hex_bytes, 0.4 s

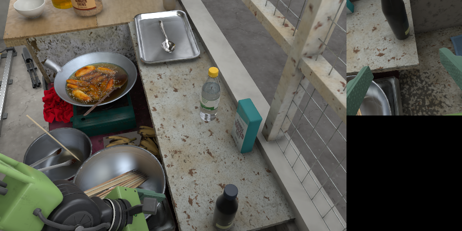R -19 630 249, 66 72 23, 34 0 -94, 104. Base. Camera 774, -1 75 66, 100 1 0

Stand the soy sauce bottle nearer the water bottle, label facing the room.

9A68B08E4A5E9EF5F9000800800800
